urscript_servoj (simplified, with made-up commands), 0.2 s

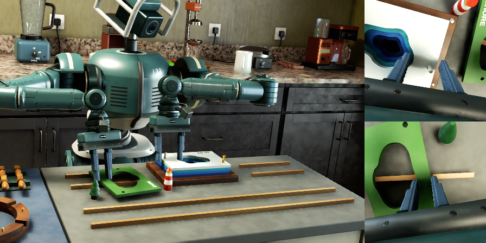R joints 89 56 -88 132 -107 84 68, 398 -176 27, 32 6 -95, 16 -99 0, 23. L joints 96 23 -87 123 -94 93 100, 350 35 56, 20 0 -98, 1 -100 0, 55. Torso joints 266. Base. Camera 1707 -528 537, -89 39 -25, 38 92 8
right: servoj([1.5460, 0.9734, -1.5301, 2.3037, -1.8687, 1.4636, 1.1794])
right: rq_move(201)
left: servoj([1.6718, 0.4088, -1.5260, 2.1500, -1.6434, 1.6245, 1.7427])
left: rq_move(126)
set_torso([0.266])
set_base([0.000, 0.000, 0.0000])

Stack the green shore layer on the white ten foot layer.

right: rq_move(214)
left: servoj([1.6751, 0.4090, -1.5220, 2.1494, -1.6383, 1.6269, 1.7420])
set_base([0.000, 0.000, -0.0001])
